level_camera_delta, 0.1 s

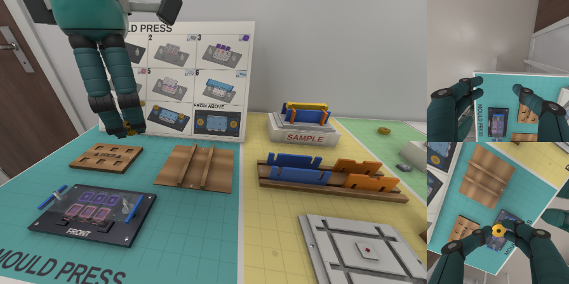R -112 95 191, 0 100 -1, 39 -1 -92, 17, tips 0 -18 145, 12 15 146, -12 17 146. L -428 103 174, -1 100 0, 15 0 99, 50, tips 0 34 146, 12 -33 146, -12 -32 146. Base. Head -12 34. Camera 242, 0 57 82, 100 0 0

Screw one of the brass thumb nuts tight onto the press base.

R437500485501460501485t500511496i500493498m500490497 L500500500500500500501t500500500i500500500m500500500 B500500500
